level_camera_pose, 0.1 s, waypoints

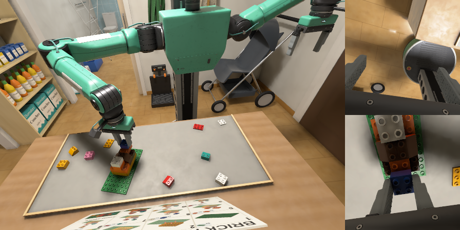R -220 471 405, 1 100 0, -99 1 17, 30. L 515 247 655, 0 100 0, -99 0 -17, 110. Base. Camera 567, -4 65 76, 100 7 0
R445618351501600500401501517030 L629562414500600500401500483110 B500500500

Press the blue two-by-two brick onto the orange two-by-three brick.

R445618352501600500401501516018
